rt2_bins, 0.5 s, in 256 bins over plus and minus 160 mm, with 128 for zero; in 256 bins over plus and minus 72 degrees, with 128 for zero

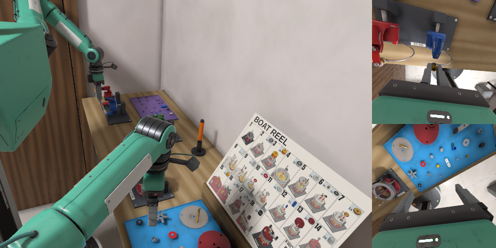R 517 -256 999, 0 0 -100, 0 -100 0, 110. L 213 515 926, 5 -14 -99, 36 -92 15, 14. Base. Camera 530 -764 1536, 9 86 -50, 100 -6 8

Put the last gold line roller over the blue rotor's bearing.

0 128 128 128 128 128 128 0 129 128 128 141 132 128 254 128 128 128
